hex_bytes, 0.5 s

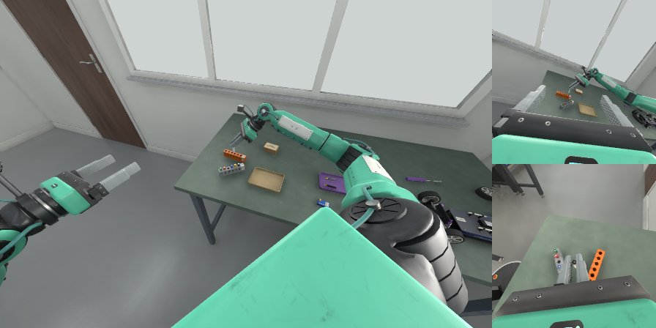R -58 469 614, -71 70 -9, -12 0 99, 9. L -301 274 278, 49 7 87, 86 -22 -46, 110. Camera 1404, 0 70 71, 100 0 0

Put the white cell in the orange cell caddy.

5D89A78D2701807904FFF7FE802801800800800000
